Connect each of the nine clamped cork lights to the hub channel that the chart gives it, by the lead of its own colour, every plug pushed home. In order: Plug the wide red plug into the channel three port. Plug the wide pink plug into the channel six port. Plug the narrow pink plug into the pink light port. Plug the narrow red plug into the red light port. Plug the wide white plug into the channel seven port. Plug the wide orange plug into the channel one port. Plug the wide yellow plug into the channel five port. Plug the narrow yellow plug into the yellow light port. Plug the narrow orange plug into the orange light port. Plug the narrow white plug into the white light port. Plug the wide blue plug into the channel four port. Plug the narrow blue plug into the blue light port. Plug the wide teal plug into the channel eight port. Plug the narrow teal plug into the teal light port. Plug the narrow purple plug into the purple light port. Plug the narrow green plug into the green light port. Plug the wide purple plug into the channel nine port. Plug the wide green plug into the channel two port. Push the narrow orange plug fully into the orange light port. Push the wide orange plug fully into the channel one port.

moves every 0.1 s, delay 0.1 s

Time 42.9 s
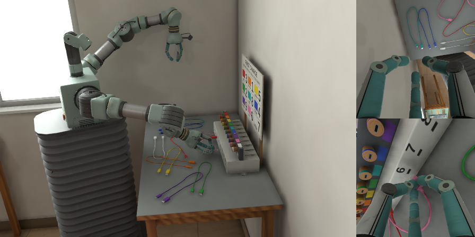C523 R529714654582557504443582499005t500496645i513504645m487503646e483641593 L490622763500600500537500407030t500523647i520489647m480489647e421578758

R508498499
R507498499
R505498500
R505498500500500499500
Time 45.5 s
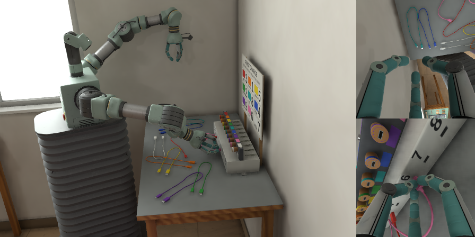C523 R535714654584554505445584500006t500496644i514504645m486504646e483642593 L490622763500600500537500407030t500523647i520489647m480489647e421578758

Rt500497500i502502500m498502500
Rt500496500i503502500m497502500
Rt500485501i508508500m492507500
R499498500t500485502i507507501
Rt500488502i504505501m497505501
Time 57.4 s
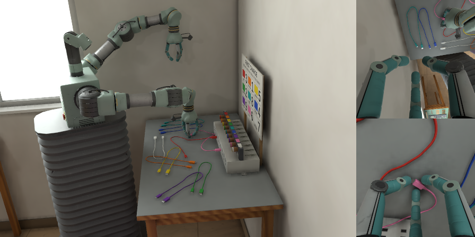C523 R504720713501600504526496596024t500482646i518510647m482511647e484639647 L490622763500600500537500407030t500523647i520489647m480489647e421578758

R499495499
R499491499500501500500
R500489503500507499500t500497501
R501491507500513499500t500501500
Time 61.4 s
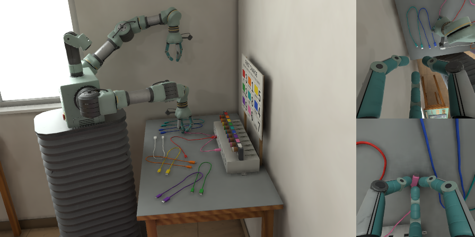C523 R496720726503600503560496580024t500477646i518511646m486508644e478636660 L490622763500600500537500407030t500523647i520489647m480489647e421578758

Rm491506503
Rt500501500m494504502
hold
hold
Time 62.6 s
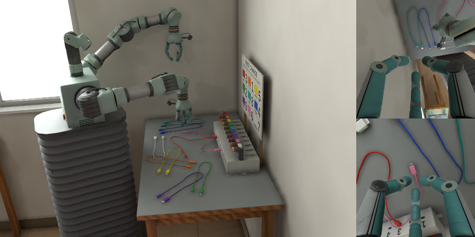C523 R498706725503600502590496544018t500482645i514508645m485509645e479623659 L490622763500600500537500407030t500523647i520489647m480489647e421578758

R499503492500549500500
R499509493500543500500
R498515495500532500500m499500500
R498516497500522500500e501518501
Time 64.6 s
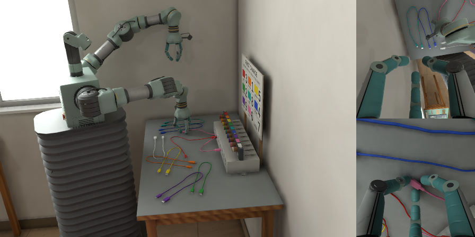C523 R496720726503600500599497486024t500481646i517510646m483510646e477633664 L489622763500600500537500407030t500523647i520489647m480489647e421578758

hold
hold
Rt500499500i497499500m503498500
Rt500503499i495498498m505497498
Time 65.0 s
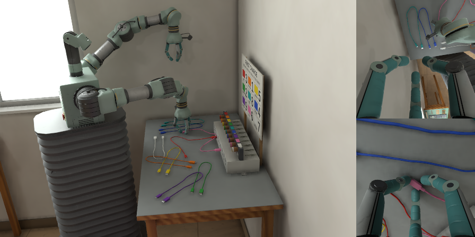C523 R496720726503600500599497486023t500480646i517510646m483510646e477633664 L490622763500600500537500407030t500523647i520489647m480489647e421578758

Rt500505498i493496497m507496497
hold
hold
Rt500503500i496498498m504498498
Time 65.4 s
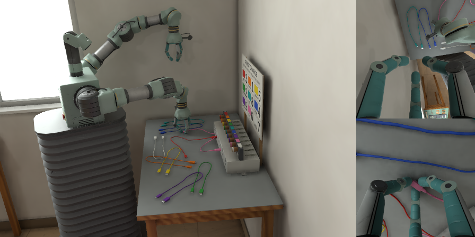C523 R496721726503600500599497486014t500484644i513507645m487507645e477633664 L490622763500600500537500407030t500523647i520489647m480489647e421578758

Rt500503500i495498498m505498498
Rt500504499i494498497m506497497
Rt500505498i492497496m508496496
hold
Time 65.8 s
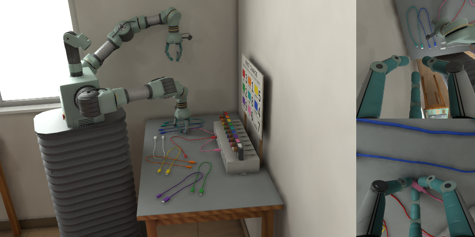C523 R496721726503600500599497486013t500485644i512507644m488507644e477633664 L490622763500600500537500407030t500523647i520489647m480489647e421578758

Rt500506498i490496495m510495495
hold
R501497498t500507497i488495494m512495494
R501492497t500508497i487495494
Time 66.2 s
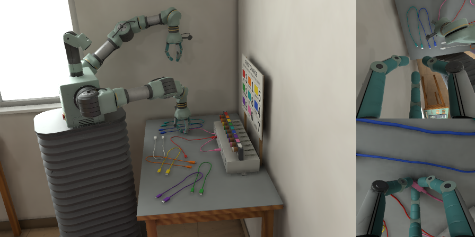C523 R496721726503600500599497486012t500485644i512506644m488506644e477633664 L490622763500600500537500407030t500523647i520489647m480489647e421578758

R500487498t500509497i486495493m514494493
R499483498t500509496i485494492m515493492
R498482499t500505498i484494491m517494490
R499483498i482494489m518494489
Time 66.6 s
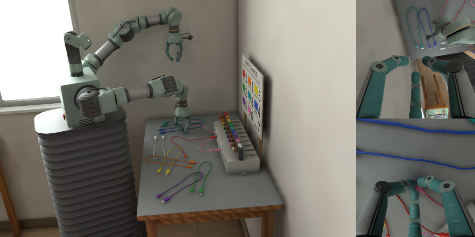C523 R496717726503600500599497486007t500491642i511505644m488504644e477630663 L490622763500600500537500407030t500523647i520489647m480489647e420578758

R499487499t500504498i481495489m519495489
hold
Ri481496489
Rm520496489
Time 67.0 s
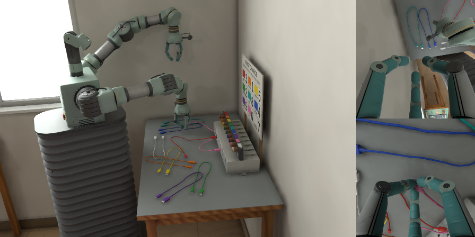C523 R496714726503600500599497486006t500491642i511505644m488504644e477628663 L490622763500600500537500407030t500523647i520489647m480489647e420578758

Ri480497489
hold
R499497498500499500500t500503498m521496488
R501490494500496501500i480496488
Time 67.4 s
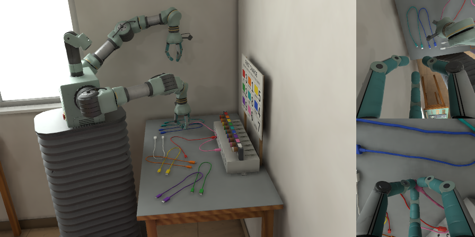C523 R496714726503600500599497487006t500491642i511505644m488505644e477628663 L490622763500600500537500407030t500523647i520489647m480489647e420578758

R505481487500491502500i479496488
R509472477500480505500t500502499e510489477
R513468467500469507500m522497488e513489468
R515469460499461509500
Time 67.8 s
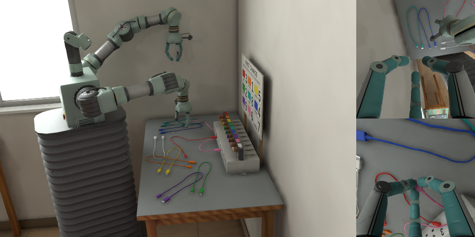C523 R498708721499600500600501503006t500491642i511505644m488505644e480624656 L490622763500600500537500407030t500523647i520489647m480489647e420578758

R516472456498458509500i479497488
R516477454497457509500t500501500m521497488
R516481454496456509500
R516484454495456508500m522498488
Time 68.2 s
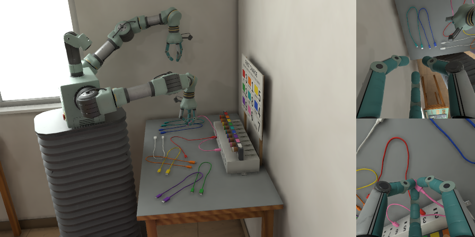C523 R503700707491599495588510547006t500491642i511505644m489505644e484623645 L490622763500600500537500407030t500523647i520489647m480489647e421578758

R516486454494456508500i478498488
R516487454493456507500t500499500
R516489454492456506500i479498488m521498488
R516490454491456505500i479498488
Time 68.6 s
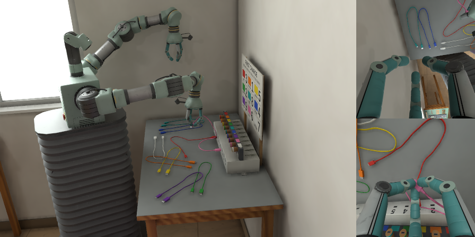C523 R509696692488598483555521581007t500491642i511506644m489505644e485624639 L490622763500600500537500407030t500523647i520489647m480489647e420578758

R516492454491456504500
R516493454490456503500t500499501i478498488m522498488
R516494453490456501500
R516494454490456500500m522499488
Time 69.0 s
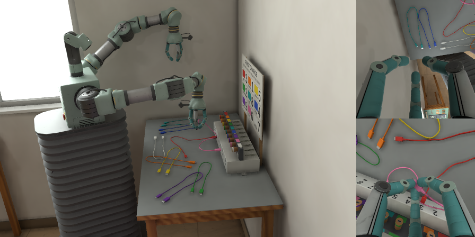C523 R514694677496595470511531595007t500490643i511506644m489505644e487625632 L490622763500600500537500407030t500523647i520489647m480489647e420578758

R516495454491456499500i479498488
R516496454491456498500
R516497454491456497500m521499488
R516498455491456496500m521498488
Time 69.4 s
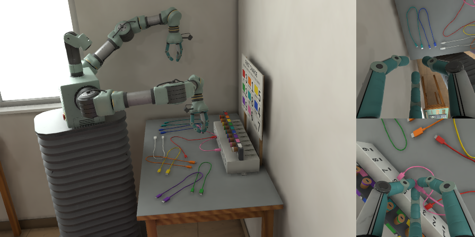C523 R520693663514592463467540586007t500490643i511506644m489506644e488627619 L490622763500600500537500407030t500523647i520489647m480489647e420578758

R516498455492456495500
R516499456492457494500i478497487m522498487
R517500458493458494500
R516501461494461493500
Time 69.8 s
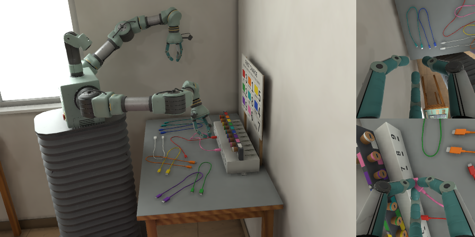C523 R526693649535587467435548558007t500490643i511506644m489506644e486633601 L490622763500600500537500407030t500523647i520489647m480489647e421578758

R516501464496463493500i479498488m521498488
R515501467497466493500
R514501470498468493500m522498488
R514501473498470494500i478497487
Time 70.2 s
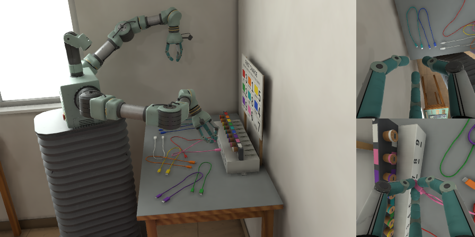C523 R532694638552584481421555528008t500490643i511506644m489506644e479640583 L490622763500600500537500407030t500523647i520489647m480489647e421578758

R515502476498471494500
R514502480499474494500
R514503483499478495500
R513503488500484496500
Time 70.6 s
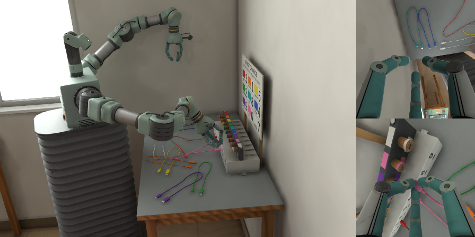C523 R537696631560580497420560502008t500490643i511506644m489506644e472643570 L490622763500600500537500407030t500523647i520489647m480489647e421578758

R512503492500490497500
R508502496t500499501
hold
hold
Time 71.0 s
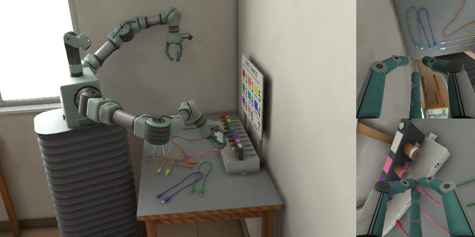C523 R540697629562579501421562497008t500490643i511506644m489506644e470644567 L490622763500600500537500407030t500523647i520489647m480489647e421578758

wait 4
R498498502
hold
hold
hold
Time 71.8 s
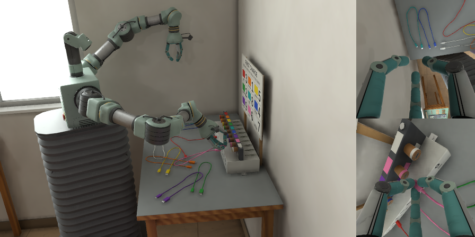C523 R540697630562579501421562497008t500490644i511506644m489506644e470644567 L490622763500600500537500407030t500523647i520489647m480489647e421578758

hold
R504497502500500502500
R508496503500499503500
R510495503
R508496502
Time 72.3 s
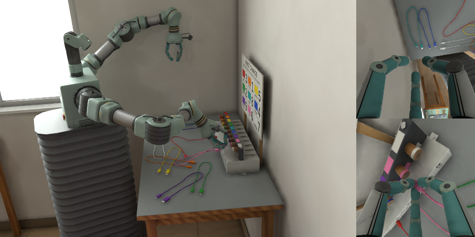C523 R542696630560580501420560497008t500490644i511506644m489506644e471644569 L490622763500600500537500407030t500523647i520489647m480489647e421578758

R505497501
R504498501
R504498500
R505498500m521498488
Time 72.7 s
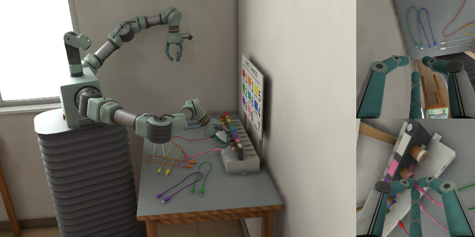C523 R544696630559580502420559497008t500489644i511506644m489506644e472644570 L490622763500600500537500407030t500523647i520489647m480489647e421578758

Ri479497488
Ri479497488
Rt500507495i484490490m516490490
hold
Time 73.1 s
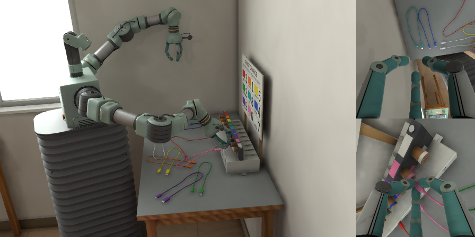C523 R545696630559581502420559496008t500491643i511508644m489508644e472644570 L490622763500600500537500407030t500523647i520489647m480489647e421579758

hold
Rt500504498
R501498501m517493490
R501498501499500498500t500507496i481491487m520491487
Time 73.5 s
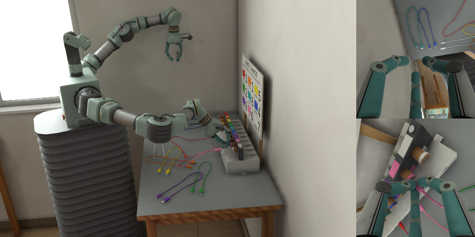C523 R545696630559581502419559496006t500493641i511505644m488505644e472644570 L490622763500600500537500407030t500523647i520489647m480489647e421579758

R501499501500501491500t500509495i478490485m523490485
R502500500500501482500t500509494i477490484m523490484
R501501500501500475500
R502501500501500471500i476492485
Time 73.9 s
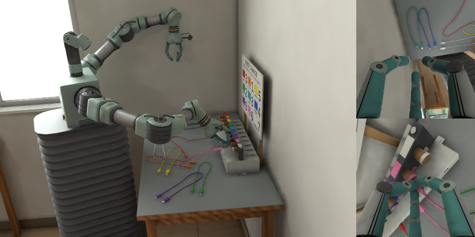C523 R545696630567574501426567497003t500496640i511504643m489504643e470646568 L490622763500600500537500407030t500523647i520489647m480489647e421579758

R504500500502500470500t500505497m523492485
R505500501502500471500i475492484
R506499501502500478500t500502499m524492484
R506498501i475493484m524493484
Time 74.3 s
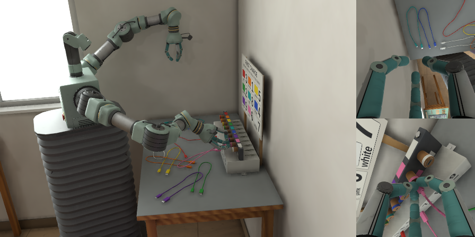C523 R546696630586551502449586498001t500498638i511504643m489504643e467653566 L490622763500600500537500407030t500523647i520489647m480489647e421579758

R507497501
R506497501500500497500t500501500m525493484
R502497501i475494484
R498497500
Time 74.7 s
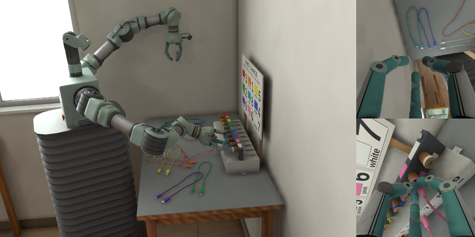C523 R546696630589545502455589498001t500498638i511504643m489504643e467655566 L489622763500600500537500407030t500523647i520489647m480489647e421579758

R495497500m526493483
R494497500t500501500i473493482
Rt500501500
R496497501t500501500i480492487m521494487
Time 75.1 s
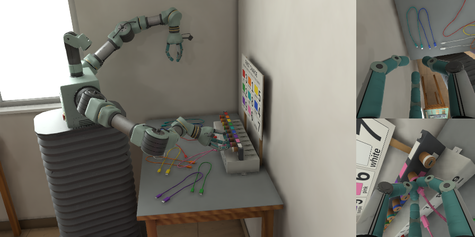C523 R546696630590544502456590498002t500497639i511504643m489504643e466655566 L490622763500600500537500407030t500523647i520489647m480489647e421579758

Rt500500499i492498497m508498497
Rt500500499i500501500m499500500
Rt500498500i501502500m498501500
Rt500497500i502502499m498502499
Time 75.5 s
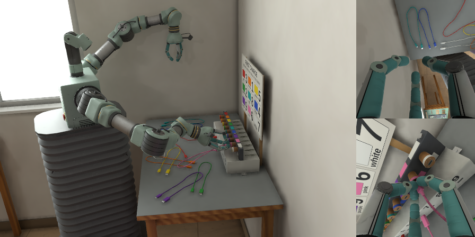C523 R545696630590544502456590498005t500496639i514504644m487504644e466655566 L490622763500600500537500407030t500523647i520489647m480489647e421578758

Rt500495500i502502499m497502499
Ri502502500m498502500
Rt500498500m499501500
R499498500t500494503i502502501m498502501
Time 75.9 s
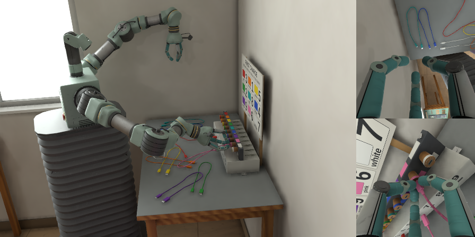C523 R545696631590544502456590498011t500492639i516506644m485506643e466655565 L490622763500600500537500407030t500523647i520489647m480489647e421578758

Rt500490505i503503502m497503502
Rt500489506i503504502m496504503
Rt500491505
Rm498503502
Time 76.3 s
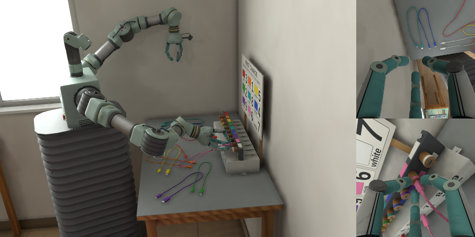C523 R545696630590544502456590498024t500481645i518510646m482510646e466655565 L490622763500600500537500407030t500523647i520489647m480489647e421578758

Rt500497501i501501501
Ri501501501
R498498501500500501500t500499500
R494498500500499507500m499500500
R489497500500499513500
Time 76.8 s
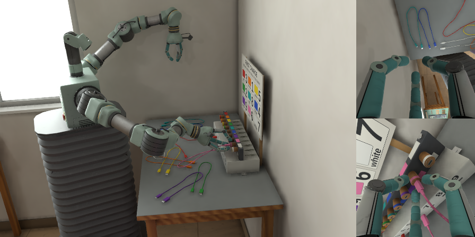C523 R545696630589545502455589498029t500478646i519511647m481511647e466654565 L490622763500600500537500407030t500523647i520489647m480489647e421578758

R485496499500498519500
R484496499499498520500t500503500i496498500m504498500
R487497499499498516500t500511500i490494500m511494500
Rt500511500i490494500
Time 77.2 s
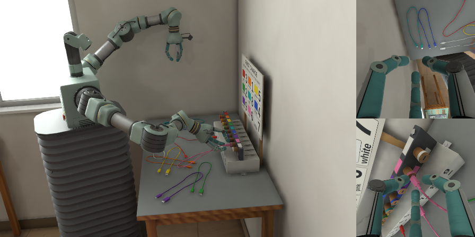C523 R541696630579562504438579497022t500481646i517509647m483510647e466649564 L490622763500600500537500407030t500523647i520489647m480489647e421578758

Rt500502499i496498498m504498498
Rt500507497i490494495m510494495
Rt500502500i497498499m503498499
Rt500508498i491495496m509495496
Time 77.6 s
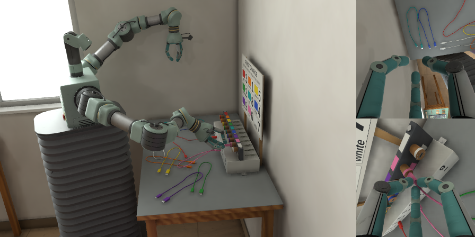C523 R540696630576565504435576496004t500490645i509504645m492505645e466648564 L490622763500600500537500407030t500523647i520489647m480489647e421578758

Rm508496496
Ri493496496m507496496
Rt500501500i495498498m505498498
hold
R503498501500501500500
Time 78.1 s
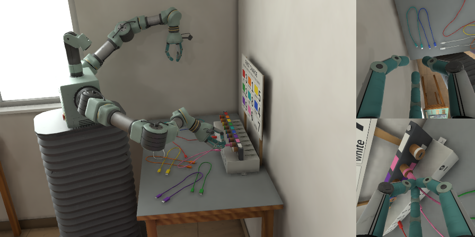C523 R539696630576565504435576496001t500492645i508504645m492504645e466648564 L490622763500600500537500407030t500523647i520489647m480489647e421578758

R507498502500502500500m506497497
R509498502t500501499i494497497
R510498501t500501499m507496497
R508499501t500502499i492496496m508495496
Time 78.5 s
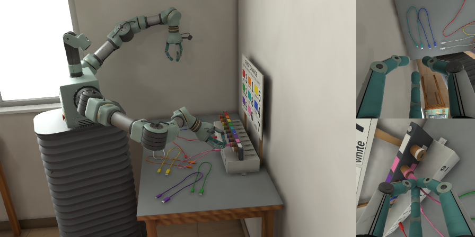C523 R541696630576565503435576497002t500493644i509505646m492505646e467649565 L490622763500600500537500407030t500523647i520489647m480489647e421579758

R506498501500501499500t500501500i494496497m506496497
R503498500m506496497
R500498500
R498499500
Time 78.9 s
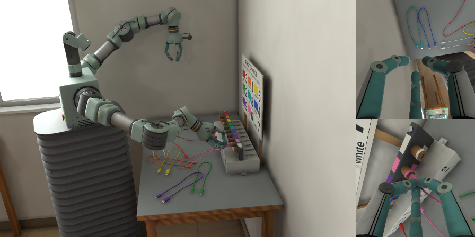C523 R541696630576565503435576498002t500493645i509506646m492506646e468649565 L490622763500600500537500407030t500523647i520489647m480489647e421579758

R497499500
Rt500496500i498498498m502498498
Rt500489501i505503500m494504500
Rt500485502i510507501m489507501
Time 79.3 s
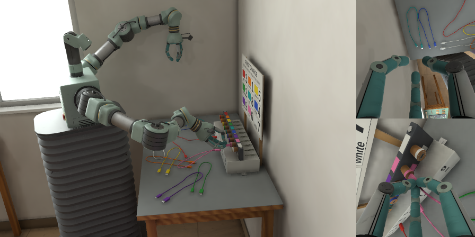C523 R541696630576565503435576498005t500489645i510505645m491504645e467649565 L490622763500600500537500407030t500523647i520489647m480489647e421579758

Ri511507502m488508502
Ri508505501m492505501
hold
Ri501501500
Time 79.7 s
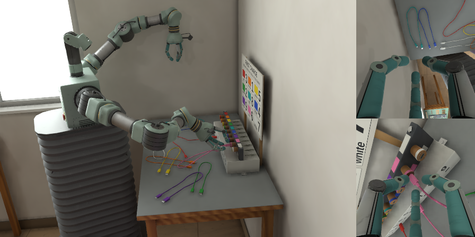C523 R541696630576565503435576498029t500478647i520511646m480511646e467649565 L490622763500600500537500407030t500523647i520489647m480489647e421578758

R498498500
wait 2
R492488501t500502499i498499499m501499499
R485478503500501501500t500507498i492495497m507496497
R477468506500505504500t500502499i498499499m501499499e507484505
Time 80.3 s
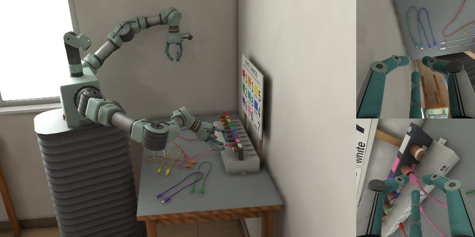C523 R539694630576565502435576498026t500480646i518511646m482511645e467648564 L490622763500600500537500407030t500523647i520489647m480489647e421578758

R472465510500511508500t500506498i493496497m507496497
R470468514501518512500t500498501i502501502m499501502
R469474517502523515500t500502500i497498500m502499500
R470480519503528518500t500506498i492495497m507496497
